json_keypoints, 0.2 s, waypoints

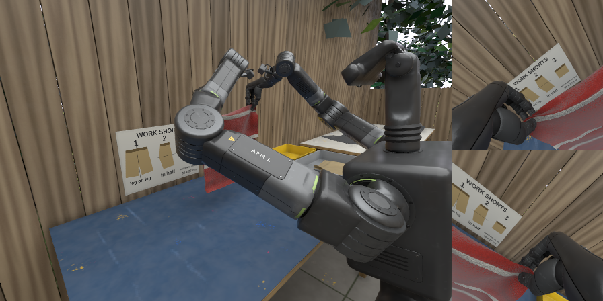R 603 -133 419, 27 0 -96, 96 -1 27, 3, tips 15 35 124, 24 51 126, 4 56 126, -13 47 122, -28 49 109. L 605 103 403, 28 0 -96, -96 1 -28, 4, tips 17 -40 123, 22 -59 126, 4 -58 127, -13 -50 122, -27 -52 109. Base. Camera -40 611 491, 71 -66 -26, -68 -73 -3
{"right": {"points": [569.9, -133.3, 534.2, 591.4, -133.3, 415.6, 613.6, -133.5, 421.9], "thumb": [14.6, 35.2, 124.4], "index": [24.2, 51.2, 126.0], "middle": [3.5, 55.5, 126.4], "ring": [-12.9, 47.5, 122.0], "little": [-27.8, 49.0, 109.2]}, "left": {"points": [571.5, 103.2, 517.9, 593.6, 103.3, 399.4, 616.2, 102.9, 405.9], "thumb": [16.9, -40.0, 122.7], "index": [22.2, -58.6, 126.5], "middle": [4.0, -58.5, 126.6], "ring": [-12.7, -50.0, 121.9], "little": [-27.3, -52.0, 109.0]}, "base": [0.0, 0.0, 0.000]}

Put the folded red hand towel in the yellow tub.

{"right": {"points": [569.4, -130.8, 534.7, 592.5, -130.8, 416.5, 611.7, -130.9, 422.0], "thumb": [18.4, 63.2, 112.4], "index": [18.8, 33.8, 118.1], "middle": [4.4, 45.5, 121.4], "ring": [-12.7, 46.7, 121.6], "little": [-27.7, 49.5, 109.2]}, "left": {"points": [571.1, 105.7, 517.8, 594.8, 105.8, 399.8, 614.1, 105.5, 405.4], "thumb": [18.0, -60.4, 113.7], "index": [20.1, -42.4, 119.8], "middle": [4.4, -49.0, 121.9], "ring": [-12.6, -50.0, 121.8], "little": [-27.2, -51.9, 109.0]}, "base": [1.1, -7.5, 0.000]}
